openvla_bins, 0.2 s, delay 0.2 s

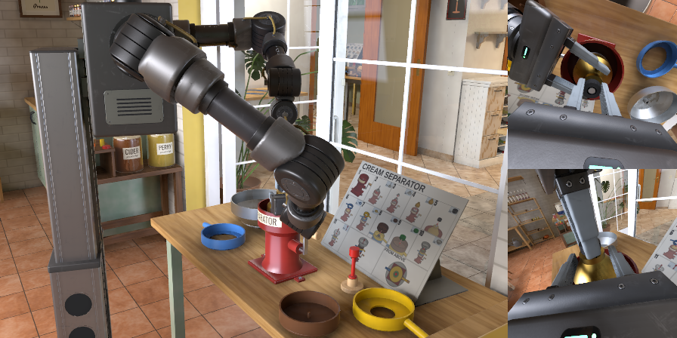R 83 74 1387, -19 -18 97, 98 -5 18, 58. L 81 47 1379, 1 96 28, -55 -22 81, 28. Base. Camera 678, 0 -96 -28

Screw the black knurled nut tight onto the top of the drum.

128 128 128 128 128 128 126 128 128 128 129 206 150 0 128 128 128
